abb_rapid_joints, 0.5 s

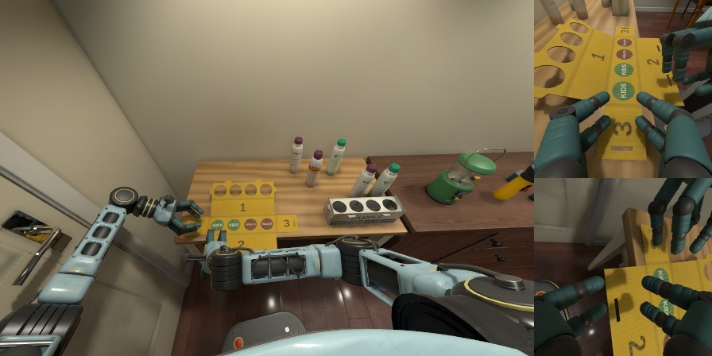R joints 31 10 -82 105 1 -76 98, 374 118 26, 53 33 -78, 84 -27 46, 41, tips 19 -28 113, 19 28 113, -19 29 113, -19 -28 113. L joints 29 31 -25 69 92 -89 -2, 486 163 47, -13 -80 -59, -99 16 0, 33, tips 19 25 131, 19 -25 131, -19 -25 131, -19 25 131. Torso joints 719. Base. Head -12 48. Camera 130 -15 617, 65 -14 -74, -21 -98 0
T_ROB_R: MoveAbsJ [31.4,10.1,-81.5,105.4,1.3,-76.2,98.0], vmax, fine, tool0;
T_ROB_R: g_MoveTo 40.5;
T_ROB_R: Set_thumb [18.6,-28.4,113.0];
T_ROB_R: Set_index [18.6,28.3,112.6];
T_ROB_R: Set_middle [-18.6,28.6,112.9];
T_ROB_R: Set_ring [-18.6,-28.3,112.6];
T_ROB_L: MoveAbsJ [29.2,31.2,-25.0,69.1,92.0,-89.1,-1.6], vmax, fine, tool0;
T_ROB_L: g_MoveTo 33.3;
T_ROB_L: Set_thumb [18.6,24.8,131.3];
T_ROB_L: Set_index [18.6,-24.7,130.8];
T_ROB_L: Set_middle [-18.6,-24.7,131.2];
T_ROB_L: Set_ring [-18.6,25.1,130.9];
Set_torso [719.0];
Set_base [0.0,0.0,0.0];
Set_head [-12.0,48.0];

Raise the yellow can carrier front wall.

T_ROB_R: MoveAbsJ [29.1,5.0,-86.6,95.7,-10.9,-78.2,102.9], vmax, fine, tool0;
T_ROB_R: g_MoveTo 40.4;
T_ROB_R: Set_thumb [18.6,-28.5,112.5];
T_ROB_R: Set_index [18.6,29.1,112.4];
T_ROB_R: Set_middle [-18.6,28.8,112.5];
T_ROB_R: Set_ring [-18.6,-29.1,112.4];
T_ROB_L: MoveAbsJ [29.9,29.1,-26.1,62.9,91.0,-88.4,-6.7], vmax, fine, tool0;
T_ROB_L: g_MoveTo 34.3;
T_ROB_L: Set_thumb [18.6,25.1,131.3];
T_ROB_L: Set_index [18.6,-25.5,131.1];
T_ROB_L: Set_middle [-18.6,-25.1,131.2];
T_ROB_L: Set_ring [-18.6,25.5,131.2];
